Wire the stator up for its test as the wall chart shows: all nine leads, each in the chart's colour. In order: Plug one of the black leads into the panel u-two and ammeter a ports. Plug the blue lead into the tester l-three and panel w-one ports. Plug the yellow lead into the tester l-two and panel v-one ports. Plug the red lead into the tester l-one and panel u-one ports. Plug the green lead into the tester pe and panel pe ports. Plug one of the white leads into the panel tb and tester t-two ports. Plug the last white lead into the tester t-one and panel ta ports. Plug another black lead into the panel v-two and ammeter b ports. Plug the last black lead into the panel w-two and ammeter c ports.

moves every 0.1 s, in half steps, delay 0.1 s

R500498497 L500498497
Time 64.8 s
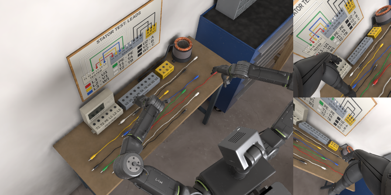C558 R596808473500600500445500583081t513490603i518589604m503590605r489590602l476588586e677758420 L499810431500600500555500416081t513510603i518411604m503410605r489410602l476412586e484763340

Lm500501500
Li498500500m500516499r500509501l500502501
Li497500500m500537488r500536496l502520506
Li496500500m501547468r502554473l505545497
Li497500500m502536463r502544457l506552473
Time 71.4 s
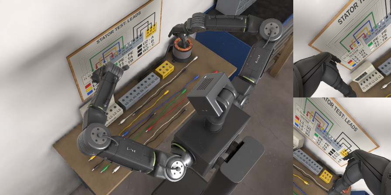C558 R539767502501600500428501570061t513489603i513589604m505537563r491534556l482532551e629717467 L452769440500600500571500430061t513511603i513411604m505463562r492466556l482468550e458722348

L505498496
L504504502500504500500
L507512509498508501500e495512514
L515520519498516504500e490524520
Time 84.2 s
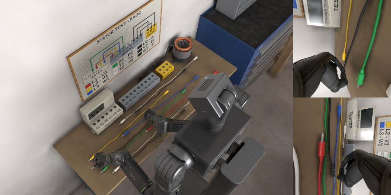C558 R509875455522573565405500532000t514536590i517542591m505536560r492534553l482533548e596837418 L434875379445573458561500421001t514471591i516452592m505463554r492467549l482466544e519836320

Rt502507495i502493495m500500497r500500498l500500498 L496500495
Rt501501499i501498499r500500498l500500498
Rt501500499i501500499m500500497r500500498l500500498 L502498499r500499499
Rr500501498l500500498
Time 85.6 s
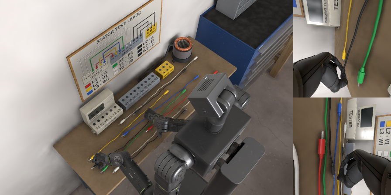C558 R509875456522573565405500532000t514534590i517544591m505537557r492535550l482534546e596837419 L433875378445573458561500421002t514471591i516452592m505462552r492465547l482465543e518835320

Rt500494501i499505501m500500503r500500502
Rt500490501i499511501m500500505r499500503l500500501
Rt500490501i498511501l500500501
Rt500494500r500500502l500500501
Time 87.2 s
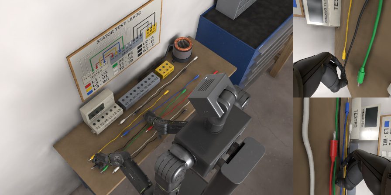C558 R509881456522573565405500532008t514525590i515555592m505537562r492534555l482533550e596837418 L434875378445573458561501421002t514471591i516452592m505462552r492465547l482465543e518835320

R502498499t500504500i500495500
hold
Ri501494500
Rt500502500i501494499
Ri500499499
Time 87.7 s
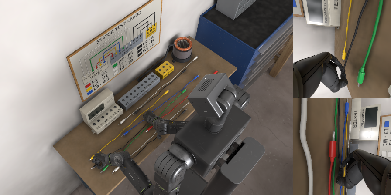C558 R509881456522573565405500532004t514528590i515553593m505537562r492534555l482533550e596837418 L433875378445573458561500421002t514471591i516452592m505462552r492465547l482465543e518835320

R506492501t500501499i501494497
R504484499t501511494i503484491m500500498r500500498l500500499
R500470497t503518488i505479486m500500497l500500498
R497466492t502515491i503485490r500500497l501500498
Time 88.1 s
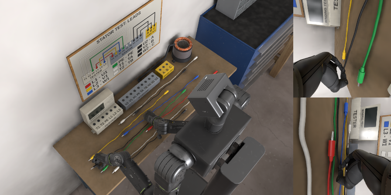C558 R509880456522573565405500532000t514529590i516548591m506537562r492534555l482533550e596837418 L434875378445573458561500421002t514471591i516452592m505462552r492465547l482465543e518835320

R495472494t503517490i503483489m500500497l501500498
R499486496t503517489r500500498l501500498
Rt503518488i504483488m500500497r500500498l500500498
Ri504483487r500500498l500500498
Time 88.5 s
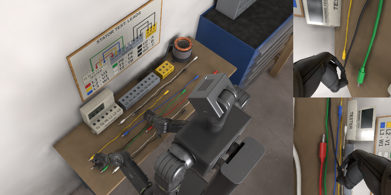C558 R508875455522573565405500532000t514529591i515547592m506537558r492534552l483533547e595838418 L433875378445573458561500421002t514471591i516452592m505462552r492465547l482465543e518835320

Rt503519487i504482487m500500497r500500498l500500498
R504500499t503520486i504482486r500500498
R514506499m500500498r500501498l500501498
R523514497t503520485i504481485m500501498
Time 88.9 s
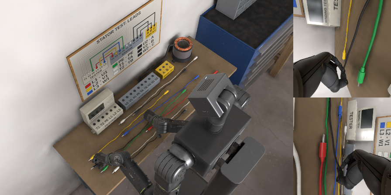C558 R508875455522573565405500532000t514529591i515547592m506537555r492533550l482533545e596838418 L433875378445573458561500421002t514471591i516452592m505462552r492465547l482465543e518835320

R523522497
R516526498t504521484i505480484r500501499l500501499
R507520499
Ri505479483
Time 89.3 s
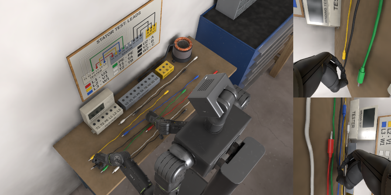C558 R512879454522573565405500532000t514530591i516547592m506538553r492534548l482534543e599838417 L434875378445573458561500421002t514471591i516452592m505462552r492465547l482465543e518835320

Rt503522483r499501499
Rt504522483i506479482
hold
hold
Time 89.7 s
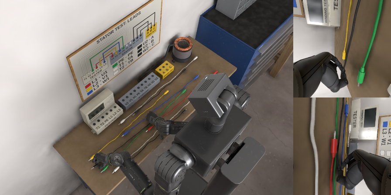C558 R512880454522573565405500532000t514530591i515548592m506538553r491536547l482535543e598838417 L434875378445573458561501421002t515471591i516452592m505462552r492465547l482465543e518835320

R502500499
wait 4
R503500500t502512493i503488492
R503498500t500499500i500499500
R503490500i500501500
R503482500t500498500i500502500
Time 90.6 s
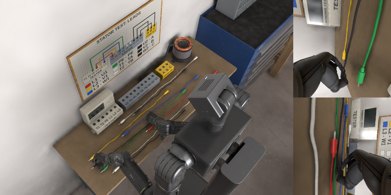C558 R512880454522573565405500532000t514530591i515547592m506538553r491536547l482535543e599838417 L434875378445573458561500421002t515471591i516452592m505462552r492465547l482465543e518835320

R502476499t500497500i500504500
R502476499t500493500i499508500m500499504r500498502l501498502
R502484499t500495500m500498506r500498505l500499504
Rm500499507r500499504
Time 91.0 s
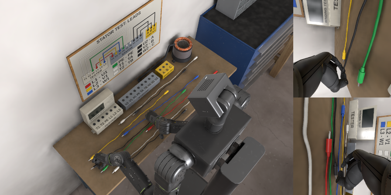C558 R512876454522573565405500532006t514526591i515552592m506537554r491535547l482534543e599838417 L433875378445573458561500421002t515471591i516452592m505462552r492465547l482465543e518835320

Rm500500505r500500503l500500502
Rm500501504l500500503
Rr500500502
hold
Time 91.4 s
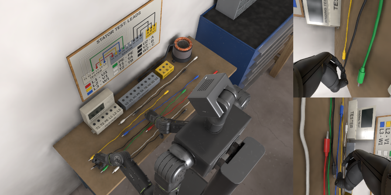C558 R512876454522573565405500532011t514523591i514556592m506536561r491534552l482533547e599838417 L433875378445573458561500421002t515471591i516452592m505462552r492465547l482465543e518835320

R502500499r500500502
R502514499r500500502l501500501
R500526497
R500532497
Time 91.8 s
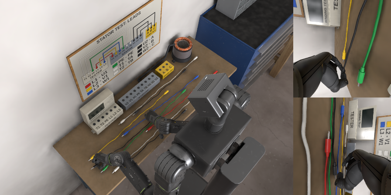C558 R511877454522573565405500532011t514523591i514556592m506537562r491534554l482533549e599838417 L433875378445573458561500421002t515471591i516452592m505462552r492465547l482465543e518835320

R502528499r500500501l500499501
R502518499
R503508500
hold
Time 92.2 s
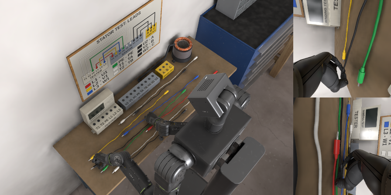C558 R511882454522572565405500532011t514523591i514556592m506537562r491534555l482533550e598838417 L433875378445573458561500421002t515471591i516452592m505462552r492465547l482465543e518835320

hold
R503498500t501505500i501494500
R503494500
hold
Ri500494500
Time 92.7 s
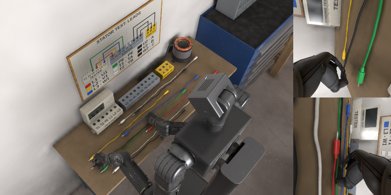C558 R511881454522573565405500532005t515527591i515551592m506537562r491534556l482532550e598838417 L433875378445573458561500421002t515471591i516452592m505462552r492465547l482465543e518835320

R502490499i501494500 Lt505477482r499499499
R502480499t500501498i501495497
R498470497t501511493i503489491m500500498r500500498l501501498
R495466494t503520487i504483485m500500497
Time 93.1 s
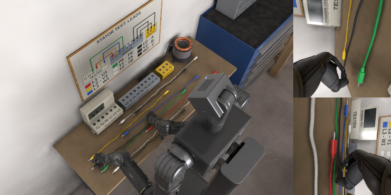C558 R511880454522573565405500532003t515526591i516547592m506537562r491534556l482532550e598838417 L433875378445573458561500421002t516471591i516452592m505462552r491464547l482465543e518835320

R495474494t503522486i504482486r500500497
R499486496t504524485i505480486m500500497l500500498
Rt504524484r500500498 Lt501480485i504517488
Rt504524483i505479485m500500497r500500498l500500498 Lt500484489i503513492m500499499r500499499l500499499
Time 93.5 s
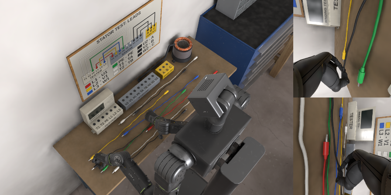C558 R510875453522573565405500532002t515527591i516546591m506537559r491534553l482533548e598838416 L433875378445573458561500421002t518472591i516452591m505462552r491464547l482465543e518835320

Ri505479483r500500498l501500498 Lt499488492i502509495
R503500500
R506508501t504525481m500500498r500500498l500501498 Lm500500501l500501500
R508518504
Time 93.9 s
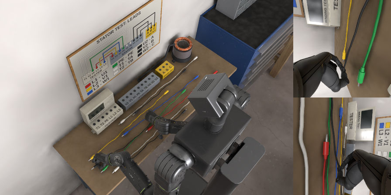C558 R510875453522573565405500532002t515528591i516546592m506537556r492534551l483533546e598838416 L433875378445573458561500421002t517471590i517452592m505461552r491463546l481464542e518835320

R511526504
R511526504m500500498r500501498l500501498 Li500511494r500500501l501500501
R508518501 Li500512493
Lt502488494
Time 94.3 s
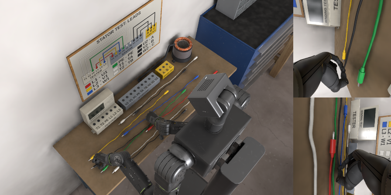C558 R512880454522573565405500532001t515528591i516546592m506537554r492534548l482535544e599838417 L434875378445573458561500421002t515471590i518452592m505462553r491463546l481465542e518835320

Lt502487493
Rm500501499r500501499 Li502513492
Lt502486492
Rt503519487i504483487r500501500 Lt502485491
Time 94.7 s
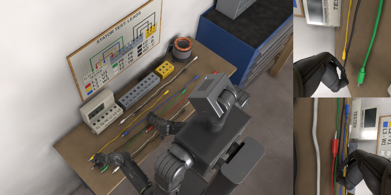C558 R512880454522573565405500532002t514528591i516546593m506538553r492535547l482535543e599838417 L434875378445573458561500421002t516472590i515452592m505461553r491463547l482465543e518835320

R503498500t501507496i501493496m500499500r500500501 Lt502484491i503514492
Rt500499500i500501500m500499501r500499501 Lt501484490i503514491
Rt500498500r500499500 Lt501483490i503515491
Rt500498500i500502500 Li503515490
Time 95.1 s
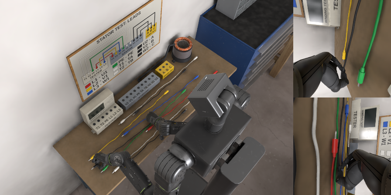C558 R512880454522573565405500532002t515528591i515547592m506537553r492535548l482535543e599838417 L433875378445573458561500421002t516472590i515452592m505461553r491463547l482465543e518835320

Rt500497500i500503500 Lt502483489i503516489
Rt500495500i499507500m500500501r500500501l500500501 Lt502482489
Ri499508499m500499505r500498502 Li503517488
Rm500500505r500499505l500498504 Lt502481488
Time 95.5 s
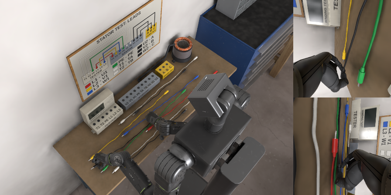C558 R512880454522573565405500532009t515523591i515552592m506537554r492534548l482535543e599838417 L433875378445573458561500421002t515471590i516451592m505461553r491463547l482465543e518835320

Rt500500499m500500505l500499503
Rm499500505r500500503l501498505 Lt503481487i504518487
Rr500500502 Lt503480487
R502498499r500500502
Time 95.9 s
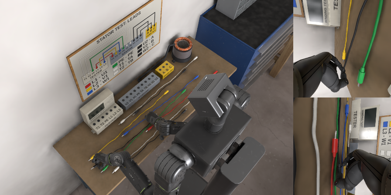C558 R512880454522573565405500532011t515523590i514556592m505536561r492533552l482533548e599838417 L433875378445573458561500421002t515471590i515452592m505461553r491463547l482465543e518835320

Rl500500501 Lt502479486i504519486
R502496499i500499500r500500501l500500501 Li505519486
R503490500r500500501
R503482500 Lt503478485i505520485
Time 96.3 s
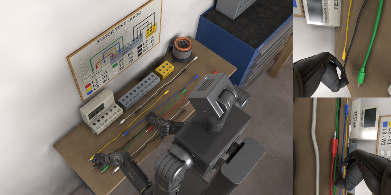C558 R512880454522573565405500532011t515523590i514556592m505536562r492533554l482533550e599838417 L433875378445573458561500421002t515471591i515452592m505461553r491463547l482465543e518835320

R503476500r500501501 Lt503478484i505520484
R502474499 Li505521484
R502482499 Lt503477483
hold
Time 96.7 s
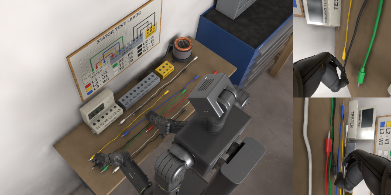C558 R512876454522573565405500532011t515523590i514556592m505536562r492534555l482533550e599838417 L434875378445573458561500421002t515471591i515452592m505461553r491463547l482465543e518835320

hold
hold
R500514497
R501528494
R501534494
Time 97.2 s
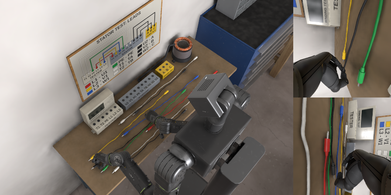C558 R512876454522573565405500532011t515523590i514556592m505536562r492534555l482533550e599838417 L433875378445573458561500421002t515471591i515451592m505461553r491463547l482465543e518835320

R502530496
R503518498
Li505521483
hold
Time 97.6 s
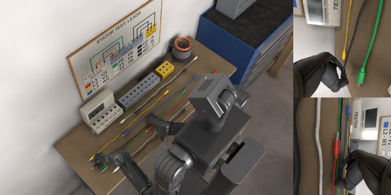C558 R512881454522572565405500532011t514523590i514556592m505536562r492534555l482533550e598838416 L433875378445573458561500421002t515471591i515451592m505461553r491463547l482465543e518835320

R503502500t501500501
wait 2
R503500500t501502501i500497500
R501498502t501504501i500495500
hold
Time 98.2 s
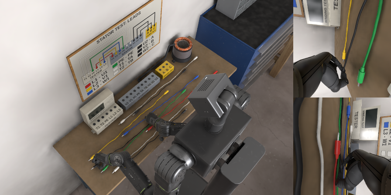C558 R512882453522573565405500532010t513523590i514555592m505536562r492534555l482533550e598838416 L433875378445573458561501421002t515471591i515451592m505461553r491463547l482465543e518835320

Rt501504500i501495500
R503498500i501495500
Ri501495500
R504490499t501503497i501495497
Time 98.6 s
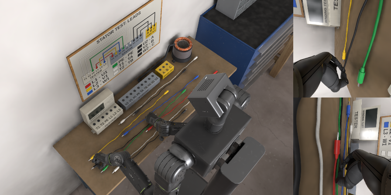C558 R512881454522573565405500532004t514527591i515550592m505536562r492534555l482533550e598838416 L433875378445573458561500421002t515471591i515451592m505461553r491463547l482465543e518835320

R502482499t502514492i503486491m500500498r500500498l500501498
R499470496t503522485i504480484m501500497l501500498e499500506
R495464494t503524484i505479484r500500497l501500498
R496472495m500500497l501500498
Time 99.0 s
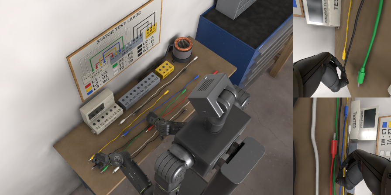C558 R512880454522573565405500532002t515527590i515548591m505536561r492534554l482533549e599838416 L433875378445573458561500421002t515471591i515451592m505461553r491463547l482465543e518835320

Rt503524483i505479484m500500497r500500498l500500498
R502496499r500500498l500500498
Rm500500497r500500498l500500498
hold
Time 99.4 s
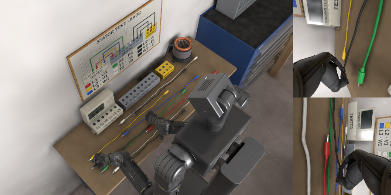C558 R511875453522573565405500532002t515528592i516547591m506536557r492534551l483533546e598838416 L433875378445573458561500421002t515471591i515451592m505461553r491463547l482465543e518835320

Rt503523483i505480484m500500498r500500498l500500498 Lt502479485
Rt502521486i504482487m500501498r499500498l500501498 Lt501481487i504519486
Rt502519487i504483488 Lt501483488i504517487
Rt502518488i504484489r500501498 Lt500484489i503516488
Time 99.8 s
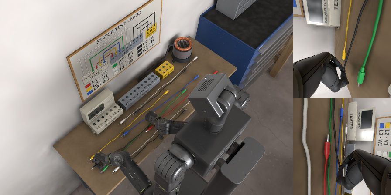C558 R511875453522573565405500532002t515528592i515547592m505536555r492534550l482533544e598838416 L433875378445573458561500421002t515471591i515452592m505461553r491463547l482465543e518835320

Rt502517489i503485490m500501499r500501499l500501499 Lt500485490i503516489
Rt501516489r500501499 Lt501485491i503515490
Rt501516490i503486491r500501499 Lt502486492
Li502514490
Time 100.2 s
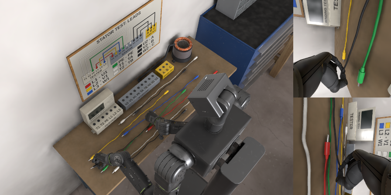C558 R511875453522573565405500532003t515528591i516547592m505538553r492535548l482535543e598838416 L433875378445573458561500421002t513471590i516451592m505461553r491463547l482465543e518835320

Rt502515491r500501499
R504494499500500503500 L507496502503500500500t502487493
R512476503494504515500 L529476518516502498500i502514491
R522454508488506527500 L554454534529504495500e520494477
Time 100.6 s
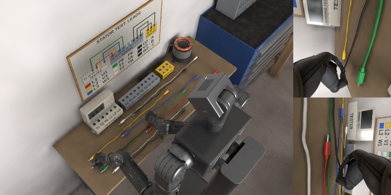C558 R511875453522573565405500532003t515528591i516547592m505538553r492536547l482535542e598838416 L433875378445573458561500421002t513471590i517452592m505461553r491463547l482465543e518835320

R530440512485508537500e555494513 L572438548538506491500e517492467
R532436516483508541500e560492519 L578436551541508491500e522492470
R532436516483510541500e558490516 L578436551543508490500
R532436516483510541500i503487491 L576436552543508490500e528494481
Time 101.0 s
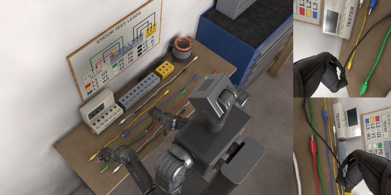C558 R515866454509581558408484536003t515527591i516547592m505538553r492536547l482535542e607837418 L445866386448582476559514420002t513471590i515452592m505462553r491463547l482465543e522834315

R531436514483510541500t502514491 L576438552543508490500e521492478
R531436514483508541500 L576438550543508490500e521492481
R531436514483508541500 L576438550543506490500e514492482
R531436514483510541500 L576438550543506490500e521494488
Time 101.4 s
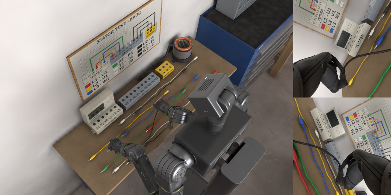C558 R519856456493587550416468543003t515527591i515547592m505538553r492536547l482535542e618835419 L457856395452588498557530423002t513471590i515452592m505462553r491463547l482465543e527833312

R531438514483510541500 L575440551543508490500e518496491
R530442512485510537500 L571444549541508491500e518496494
R520460510490506526500 L548460533528506494500e509498495
L522480516515502496500e503498498
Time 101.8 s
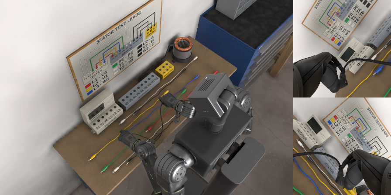C558 R524844459471587540430452553003t515527591i515547591m505538553r492536547l482535542e627831418 L472844406459587526556547432002t513471590i515452592m505462553r491463547l482465543e531832311

hold
R499500498 Lt504487493i503513491
hold
hold
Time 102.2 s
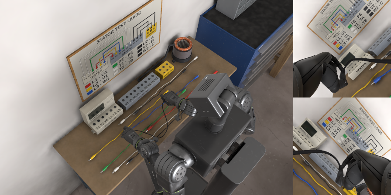C558 R525841460467586539433450555003t515527591i515547591m505538553r492536547l482535542e628831418 L475841409460586532556551435002t513472590i515452592m505462553r491463547l482465543e531832310

hold
L502500499
B501498500
B504490500
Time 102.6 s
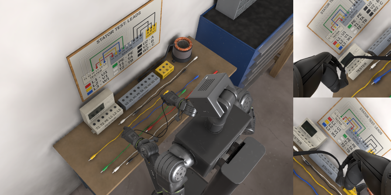C558 R525841460467586539433450555003t515527591i515547591m505538553r492536547l482535542e628831418 L475841409460586532556551435003t515472590i515452592m505462553r491463547l482465543e531832310

B510477500
B515464500
B519454500
B522448500
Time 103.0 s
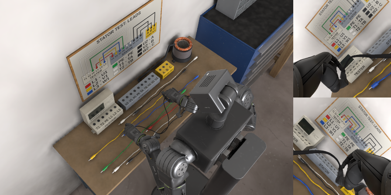C558 R528841467467586539433449555003t515527591i515547591m505538553r492536547l482535542e632831427 L478841416461586533556551435003t515472591i515452592m505462553r491463547l482465543e535832320

B524445500
B523446500
B521451500
B517460500
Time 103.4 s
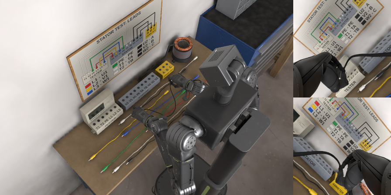C558 R538842493467586539433450555003t515527591i515547591m505538553r492536547l482535542e641831450 L488841442460586532556550434003t515472591i515452592m505462553r491463547l482465543e544832343

B512471500
R498496491 B507484500
hold
hold
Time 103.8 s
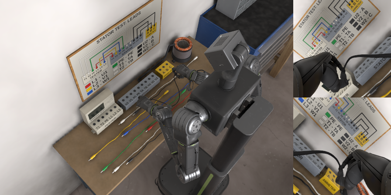C558 R544842506467586538433450555003t515527591i515547591m505538553r492536547l482535542e646831463 L494841455460586532556550434003t515472591i515452592m505462553r491463547l482465543e549832356

hold
hold
hold
hold
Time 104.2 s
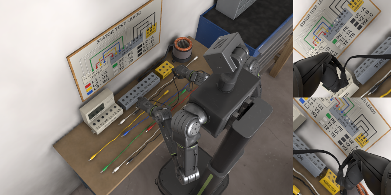C558 R543841505467586539433449555003t515527591i515547591m505538553r492536547l482535542e646831463 L493841454460586533556551435003t515472591i515452592m505462553r491463547l482465543e549832356

hold
hold
R493498508489502506500 L508498539504508489500
R489498519477506513500 L519498584510518480500
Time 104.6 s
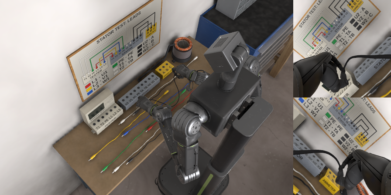C558 R543841505467586539433450555003t515527591i515547591m505538553r492536547l482535542e646831463 L493841454460586532556551435003t515472591i515452592m505462553r491463547l482465543e549832356

R485498529469508516500 L525498614512524473500e418524574
R483500531468508517500 L526500622512524470500e410518577
R483498531468506517500 L524498616511524469500
R484498528468506517500 L523496608510526467500e421502581
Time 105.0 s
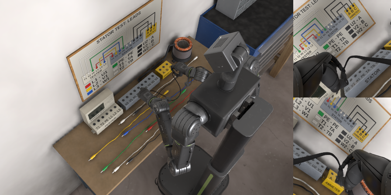C558 R541841509461588526440454565003t515527591i515547591m505538553r492536547l482535542e643832467 L497842472477588541555547431003t515472591i515452592m505462553r491463547l482465543e538836368

R485496529468508517500 L525494597507528467500e412494573
R483496531468510517500 L522494584503528465500e412486566
R481496535468510517500 L518494572499526463500e422482563
R478496537468510517500 L517492565498526461500e434478561
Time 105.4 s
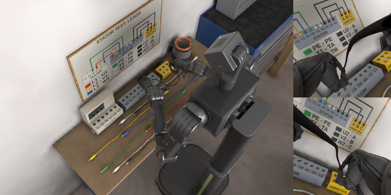C558 R537841515452587510448462577003t515527591i515547591m505538553r492536547l482535542e640832471 L502841491502589546552539424003t515472591i515452591m505462553r491463547l482465543e524836382

R478496540468510514500 L516492561496526462500
R475494542468510514500 L517492555496526462500
R473492544468512514500 L516492553495526464500
R473492546468512514500 L516494553495526464500e448466560
